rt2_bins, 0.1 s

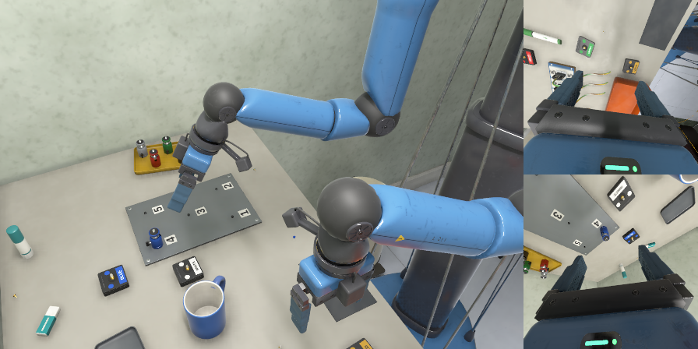R 422 -453 197, 37 -26 -89, 78 61 15, 94. L 457 -59 233, 0 -1 -100, -95 32 0, 94. Base. Camera 779 92 834, -54 -49 -69, -67 75 0

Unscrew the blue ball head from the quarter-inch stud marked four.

0 132 123 128 140 122 100 0 128 128 128 128 128 128 0 128 128 128
